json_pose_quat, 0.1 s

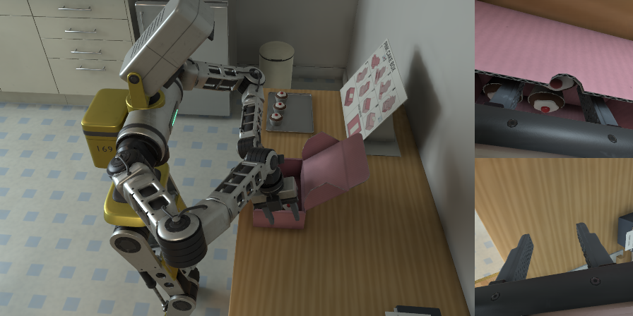R 425 -204 233, 31 0 -95, 95 1 31, 57. L 393 66 36, 37 0 -93, -1 100 0, 64. Base. Camera 377 -956 1140, -7 73 -68, 100 9 -1
{"right": {"position": [0.425, -0.204, 0.233], "rotation": [0.108, 0.694, 0.703, 0.110], "gripper": 0.057}, "left": {"position": [0.393, 0.066, 0.036], "rotation": [0.190, -0.006, 0.982, 0.001], "gripper": 0.064}, "base": [0.000, 0.000, 0.000]}

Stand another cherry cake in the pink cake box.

{"left": {"position": [0.393, 0.067, 0.077], "rotation": [0.191, -0.006, 0.982, 0.000]}}
